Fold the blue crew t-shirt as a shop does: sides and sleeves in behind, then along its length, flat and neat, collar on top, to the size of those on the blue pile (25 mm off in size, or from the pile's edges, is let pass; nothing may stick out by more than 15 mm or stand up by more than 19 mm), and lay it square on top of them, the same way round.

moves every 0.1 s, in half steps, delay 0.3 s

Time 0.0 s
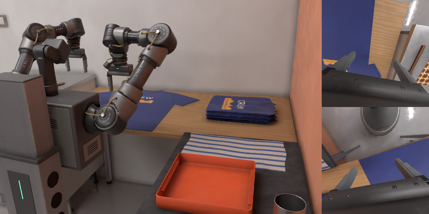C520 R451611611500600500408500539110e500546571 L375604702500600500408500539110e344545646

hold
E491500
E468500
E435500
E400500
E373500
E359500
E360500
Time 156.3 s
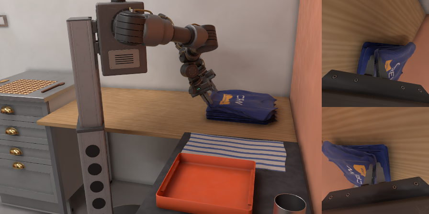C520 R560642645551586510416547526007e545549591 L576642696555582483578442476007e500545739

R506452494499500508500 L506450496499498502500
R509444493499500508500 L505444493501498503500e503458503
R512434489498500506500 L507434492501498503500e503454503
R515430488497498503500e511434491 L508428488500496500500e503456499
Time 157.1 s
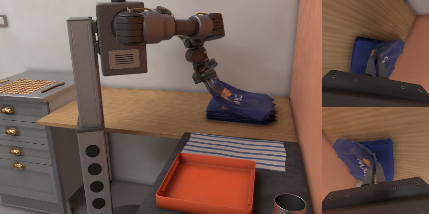C520 R563623643544589509412540525006e551535586 L578624694554583485580444478007e500533740

R521430471495494496500e498422480 L507428475499492497500
R521430469495494496500e500432475 L505430472501492498500
R524430468494494494500e499436472 L504432470501492498500
R522434467494492494500e490426473 L504434470499490497500
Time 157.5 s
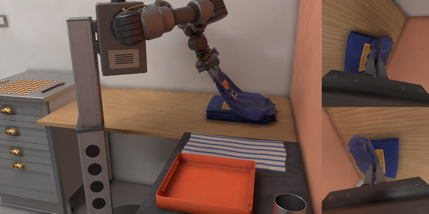C520 R567608639545589507412543520006e552517583 L579608691556582487580443482007e500524740

R521434463494492494500e490426467 L505432468499490496500
R521434459494492492500e495436458 L503432461499490496500
R523434451495492490500e500444451 L501432454499488496500
R525436447495490490500e499444447 L501436449499486496500
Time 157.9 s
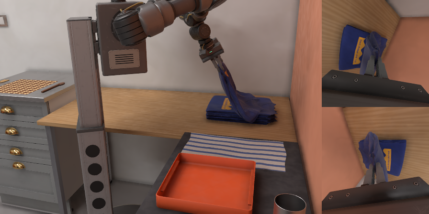C520 R572592631549587506413548513006e550498576 L581592684558581491580441488007e504513735

R523440445495488490500e489436447 L500440445501486496500
R522444442496488488500e485436446 L499444442501486496500
R519454439496490488500e490450444 L495454441499486496500
R519462439495490490500e498464440 L491462440499486496500
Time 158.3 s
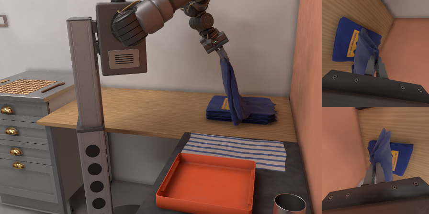C520 R576580623554584506416553507006e550489568 L581580676561579495579438494007e508504730

R518470436495490490500 L491470435501486496500
R517474434495490490500 L489474433501486496500
R514482435494490492500 L488480432501486496500e532450401
R510486440496490492500 L486484436499486496500e519442397
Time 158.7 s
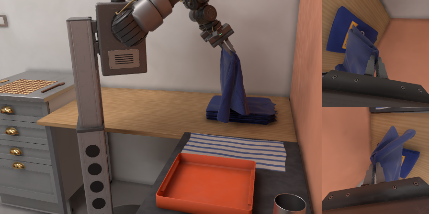C520 R581570610559580509420560498006e548479556 L580570664564577501577436502007e516493716

R505488449498492493500 L485488446499488497500e511450407
R504492457498494495500 L484492454501490498500
R503496467497496497500 L488496466500492500500
R503498478497496497500 L493498477500494500500e502482452
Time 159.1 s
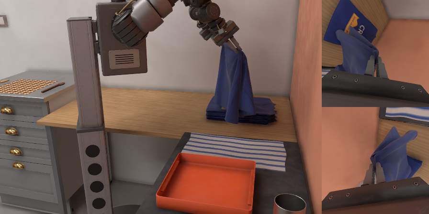C520 R584566597564576511424565491006e549475543 L578566650566575508574434509007e522483696

R502498488 L498498489e498484470
hold
hold
R499500502
